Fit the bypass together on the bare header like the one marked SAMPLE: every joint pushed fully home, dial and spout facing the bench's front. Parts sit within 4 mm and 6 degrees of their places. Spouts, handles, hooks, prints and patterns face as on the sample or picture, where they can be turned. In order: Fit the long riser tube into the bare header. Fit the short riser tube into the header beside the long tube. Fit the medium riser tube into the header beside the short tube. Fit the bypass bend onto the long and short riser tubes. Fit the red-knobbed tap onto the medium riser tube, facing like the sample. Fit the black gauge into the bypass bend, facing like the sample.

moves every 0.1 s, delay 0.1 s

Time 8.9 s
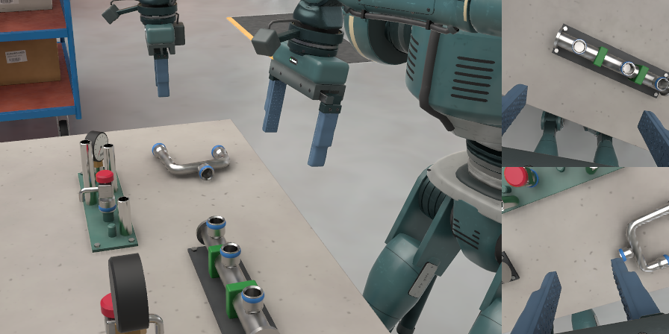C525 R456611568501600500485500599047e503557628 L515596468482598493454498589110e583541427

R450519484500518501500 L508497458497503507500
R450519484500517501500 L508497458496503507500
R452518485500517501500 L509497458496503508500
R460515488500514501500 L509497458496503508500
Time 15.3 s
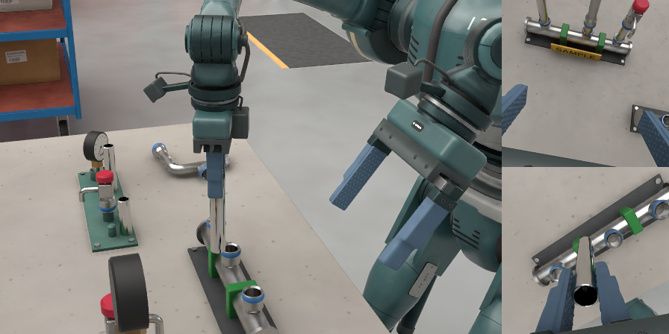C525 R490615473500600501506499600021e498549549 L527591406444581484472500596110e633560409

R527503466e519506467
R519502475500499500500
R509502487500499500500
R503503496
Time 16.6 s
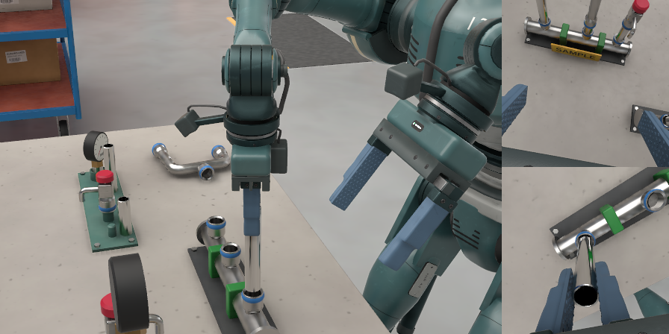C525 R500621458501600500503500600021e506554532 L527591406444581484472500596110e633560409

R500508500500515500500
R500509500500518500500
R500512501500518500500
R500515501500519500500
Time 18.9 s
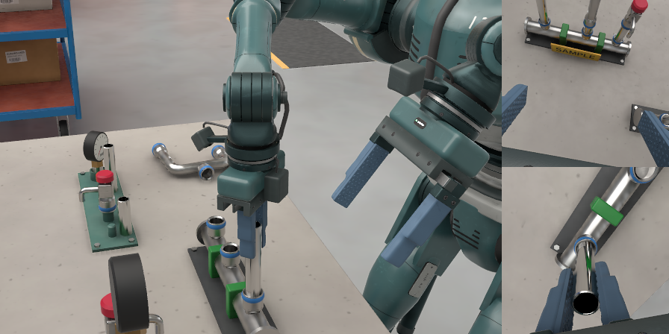C525 R501629459501600499543501590021e506558532 L528590407443581483472500596110e633560409

R500502500
R500501500500500500500
hold
hold
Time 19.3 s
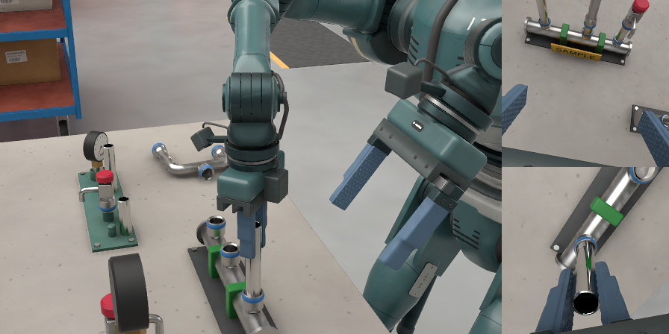C525 R500629459501600499543500590021e506557532 L527591406444581484472500596110e633560409

R500501500500500500510
R500501500500500500508
hold
R500501500
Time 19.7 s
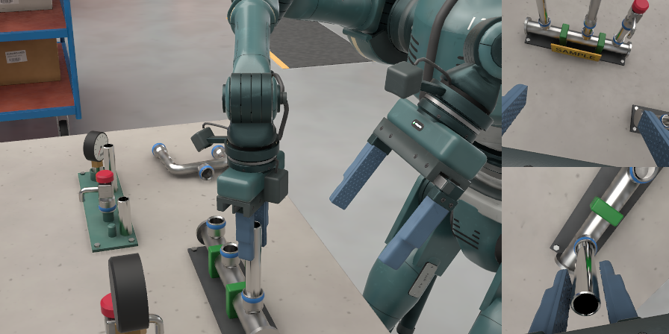C525 R500629459501600499543500590029e506557532 L527591406444581484472500596110e633560409

R500499500
R500489500
R501477500501500501500
R501472500
R501474500
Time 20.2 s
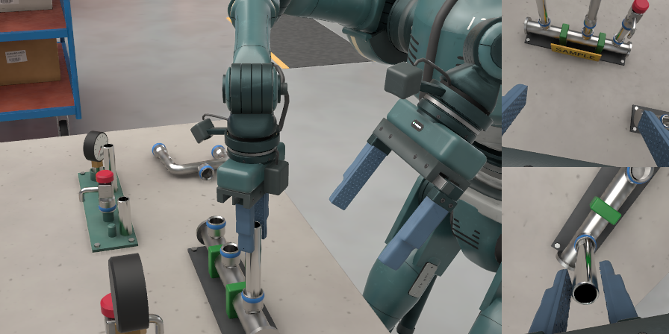C525 R501624459501600499543500590029e506555532 L527591406444581484472500596110e633560409

R500483500
hold
hold
hold
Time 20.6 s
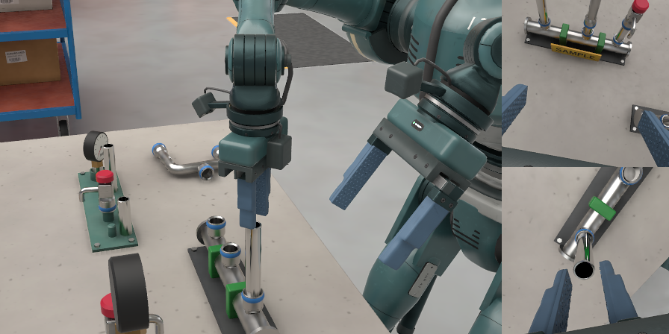C525 R501617459500600500543500590029e507552533 L527591406444581484472500596110e633560409

hold
hold
hold
R500501500
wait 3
R500500500500500500483
hold
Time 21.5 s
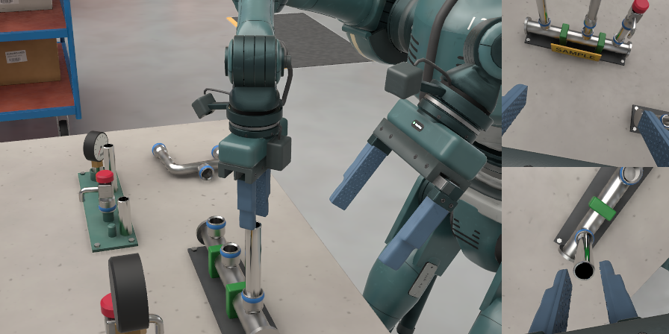C525 R501617459500600500543500590029e507552533 L527591406444581484472500596110e633560409

hold
hold
R500503500e502498499
R500508500
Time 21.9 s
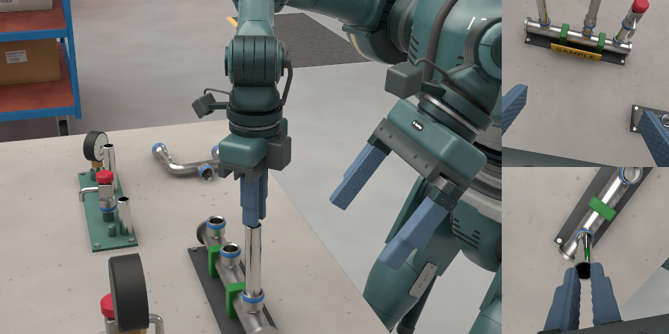C525 R501617459500600500543500590012e507552533 L527591406444581484472500596110e633560409

R500511500
R500513501
R500518501
R500523501501499500500
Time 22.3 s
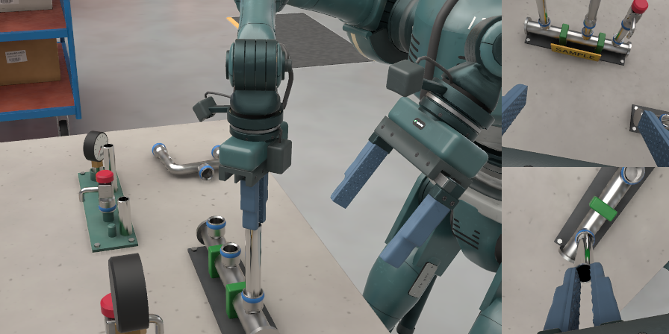C525 R501619459500600499544501590012e507552533 L528590406443581484472500596110e633560409

R500526501
hold
hold
R500511501
R500498501
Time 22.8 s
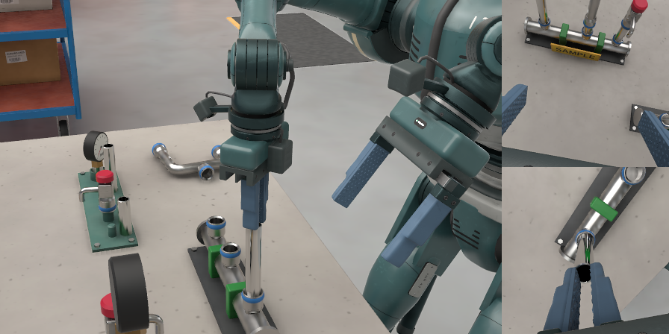C525 R501619459499600499543502590012e507552533 L528591407443581483472500596110e633560409

R500495500
R500495500
hold
hold
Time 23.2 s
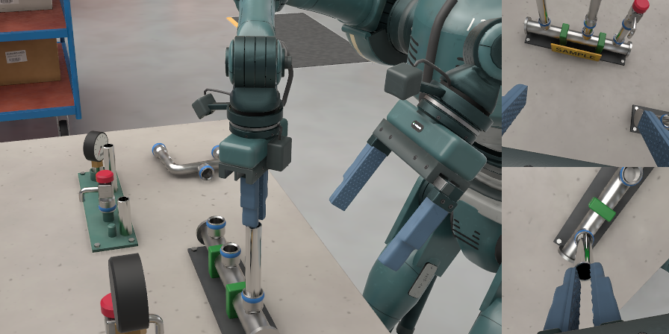C525 R501617459500600500543500590012e507551533 L527591406444581484472500596110e633561409

R499500500
hold
hold
R499500500
hold
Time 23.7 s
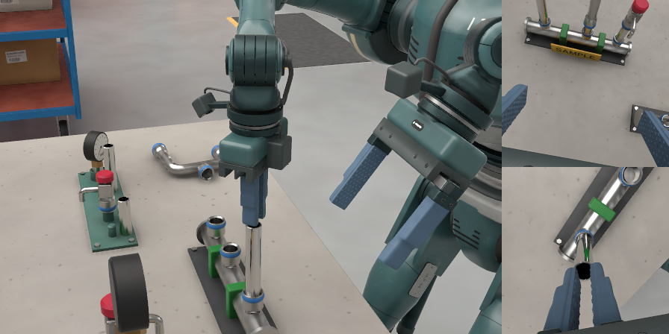C525 R501617459500600500543500590012e507551533 L527591406444581484472500596110e633560409

hold
hold
R500488501500500500526
R497479505
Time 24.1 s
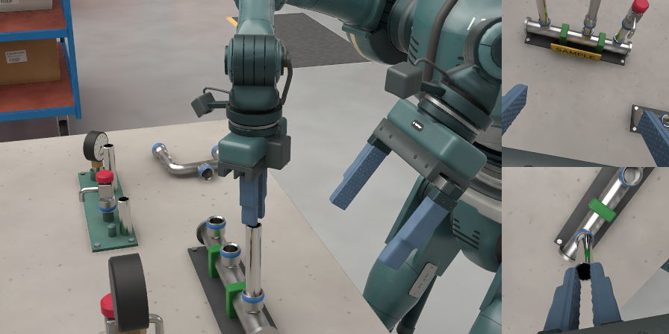C525 R501617459500600500543500590012e507551533 L527591406444581484472500596110e633560409

R486486518500499500500
R475503532500497500500
R468513540500497500500e477496536
R468517541500497500500
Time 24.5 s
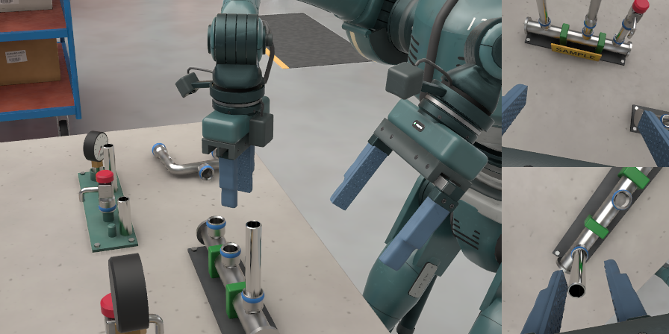C525 R493613468500600500540500591038e503548540 L527591406444581484472500596110e633561409

R469518539500497500500
R469519539500496499500
R469518540501496499500
R469518540501497500500
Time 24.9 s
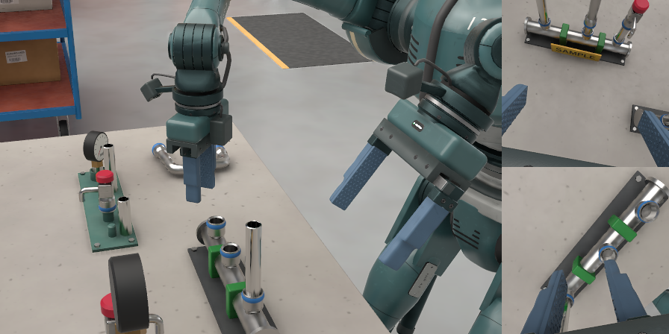C525 R480621485500600500536500593038e494549556 L527591406444581484472500596110e633560409

R469518539500497500500e490506531
R468518539500497500500
R468517539500497500500
R469518540500497500500
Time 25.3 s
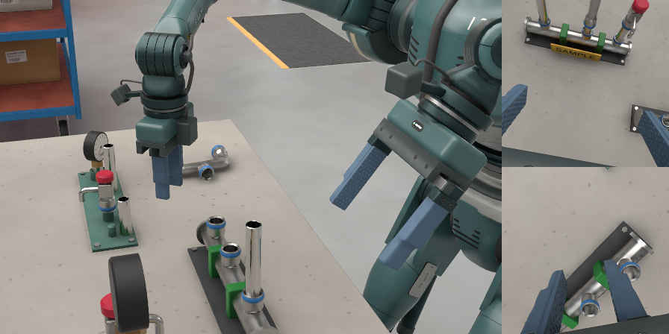C525 R466629502500600500531500595038e489552569 L527591406444581484472500596110e633560409

R469518539500497500500
R468518539500497500500
R468518539500497500500
R470518538500497500500e498511519
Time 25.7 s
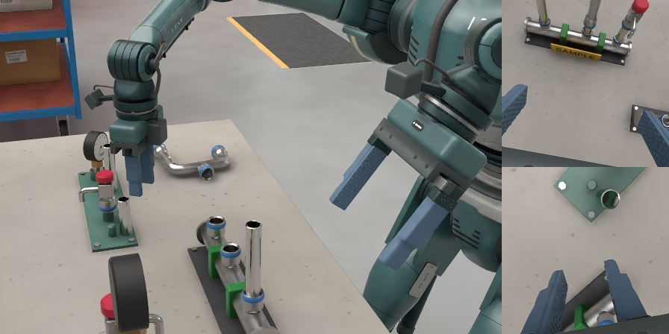C525 R453636519501600500527500596038e487558581 L527591406444581484472500596110e633560409

R476515531500497501500
R482510522500498501500
R490505512
hold
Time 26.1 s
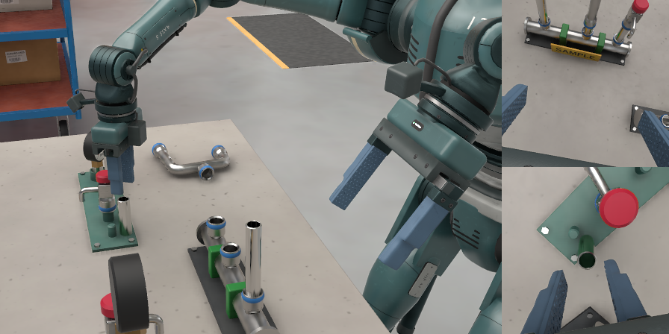C525 R443642531500600500523500597038e486562588 L527591406444581484472500596110e633560409

hold
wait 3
R501500499
hold
hold
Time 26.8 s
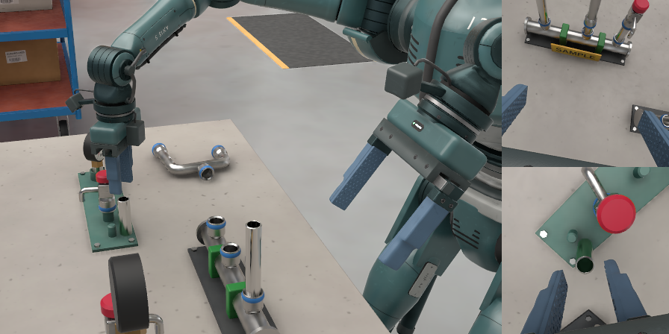C525 R443642531500600500524500597038e486563588 L527591406444581484472500596110e633560409

hold
R500507500
R501516500
R501524500
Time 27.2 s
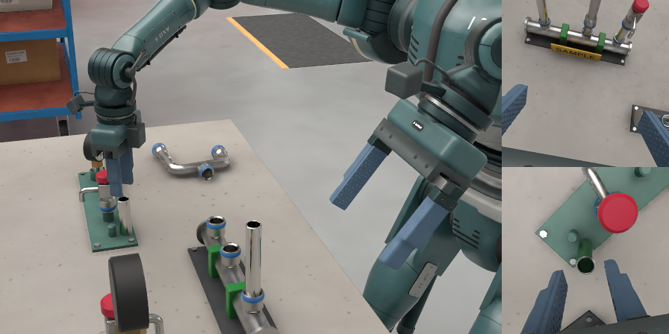C525 R444644531500600500523500597038e486563588 L527591406444581484472500596110e633560409

R500528499
R500525500
R500518500
R500509500
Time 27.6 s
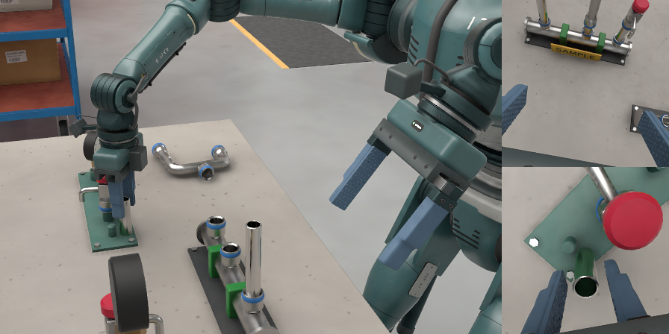C525 R444655531500600500524500597038e485568586 L527591406444581484472500596110e633560409

hold
hold
R500500500500500500462
hold
hold
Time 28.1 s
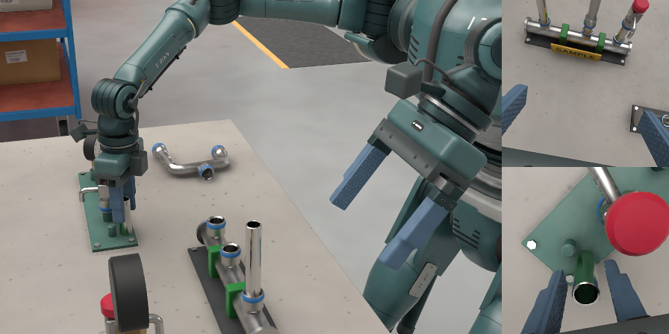C525 R444656531500600500523500597038e485570586 L527591406444581484472500596110e633560409

hold
hold
hold
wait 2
R500488500
